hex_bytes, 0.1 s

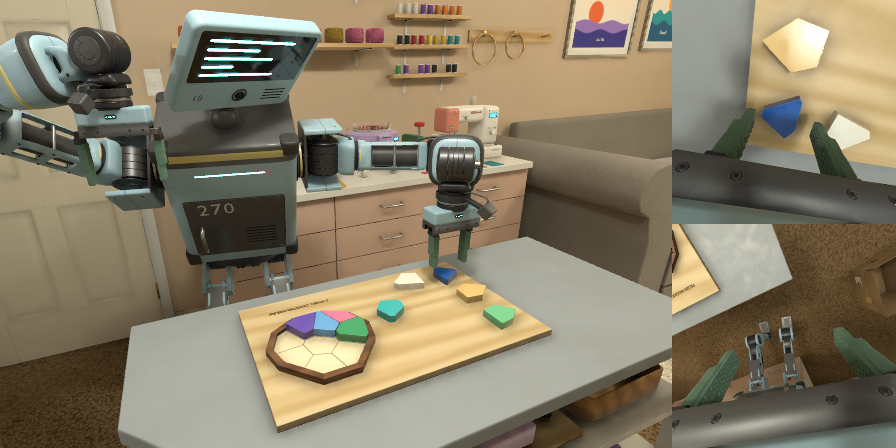R -386 159 703, 0 100 0, -98 0 -21, 110. L 233 379 773, 0 100 0, -93 0 -36, 64. Camera 1302, -1 35 94, 100 3 0

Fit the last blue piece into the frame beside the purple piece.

8008008008008008000007FE7F580B7F78067F16B0
